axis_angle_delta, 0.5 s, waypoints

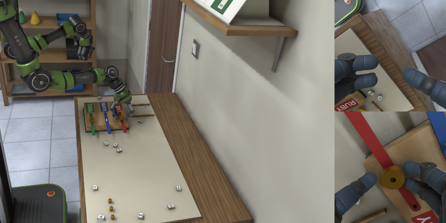R 557 -74 79, 0 0 -100, -90 44 -1, 32, tips 0 -25 145, 12 24 146, -12 24 146. L 413 364 217, 3 -1 -100, 61 79 1, 26, tips 0 22 129, 12 -21 131, -12 -21 131. Base. Camera 322 -1465 957, 28 82 -51, 96 -27 10

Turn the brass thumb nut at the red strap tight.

right position: -0.1 0.0 0.0; rotation: 0.37 -0.03 -0.93 0.2; gripper: 1.6; thumb: 0.0 0.9 0.0; index: 0.0 -0.9 0.0; middle: 0.0 -1.0 0.0
left position: 0.0 0.0 0.0; rotation: 0.91 -0.03 -0.41 0.3; gripper: 2.6; thumb: 0.0 0.1 0.0; index: 0.0 0.0 0.0; middle: 0.0 0.0 0.0
base: 0.0 0.0 0.0
